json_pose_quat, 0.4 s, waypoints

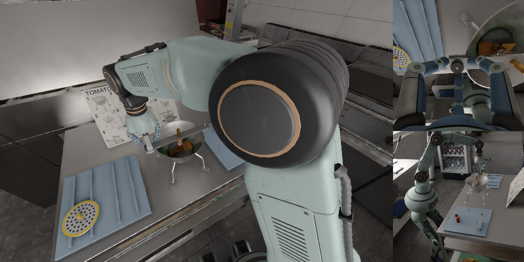R 437 250 212, -1 0 -100, -38 -93 0, 42, tips 0 -30 146, 25 14 146, -24 15 146. Base. Camera 52 186 632, 67 -20 -71, -29 -96 0
{"arm": {"position": [0.437, 0.250, 0.212], "rotation": [0.001, 0.981, -0.192, -0.004], "gripper": 0.042, "thumb": [0.000, -0.030, 0.146], "index": [0.025, 0.014, 0.146], "middle": [-0.024, 0.015, 0.146]}, "base": [0.000, 0.000, 0.000]}

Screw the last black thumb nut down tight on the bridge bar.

{"arm": {"position": [0.437, 0.247, 0.243], "rotation": [0.001, 0.985, -0.172, -0.003], "thumb": [0.000, -0.029, 0.146], "index": [0.026, 0.014, 0.147], "middle": [-0.025, 0.014, 0.146]}}
